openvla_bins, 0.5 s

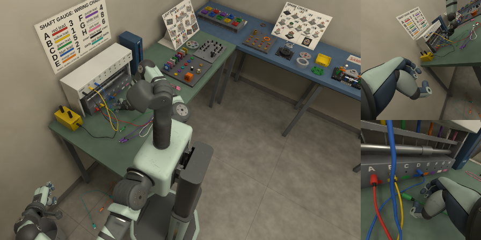R -420 -78 1563, -64 52 57, -10 -79 61, 14, tips 14 21 91, 14 58 92, 5 37 63, -8 34 55. L -521 306 986, 5 26 97, 31 91 -26, 14, tips 14 -21 90, 14 -58 92, 5 -37 62, -8 -34 56. Base. Camera 2106, 8 -61 -79

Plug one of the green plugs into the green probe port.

106 136 143 129 125 124 44 128 128 128 128 128 128 128 128 128 128 128 128 128 128 128 128 128 128 42 128 128 128 128 128 128 128 128 128 128 128 128 128 128 128
